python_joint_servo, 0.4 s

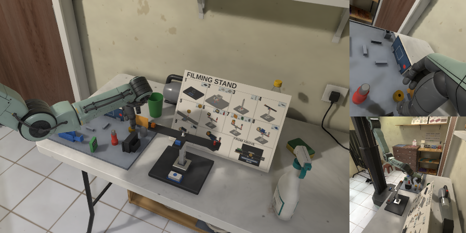R joints 26 30 64 36 -85 -76, 665 -144 73, 0 0 -100, 64 77 0, 40, tips 20 27 149, 31 87 150, 8 86 150, -13 48 80. Torso joints 673. Camera -86 -783 862, 68 39 -62, 51 -86 2
arm.servo_j([0.447, 0.525, 1.121, 0.623, -1.486, -1.326])
arm.gripper.move(0.040)
arm.move_thumb(0.020, 0.027, 0.149)
arm.move_index(0.031, 0.087, 0.150)
arm.move_middle(0.008, 0.086, 0.150)
arm.move_ring(-0.013, 0.048, 0.080)
torso.move(0.673)

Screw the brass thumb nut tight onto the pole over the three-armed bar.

arm.servo_j([0.430, 0.549, 0.948, 0.636, -1.354, -1.401])
arm.gripper.move(0.034)
arm.move_thumb(0.020, 0.032, 0.148)
arm.move_index(0.031, 0.084, 0.150)
arm.move_middle(0.008, 0.082, 0.149)
arm.move_ring(-0.013, 0.048, 0.079)
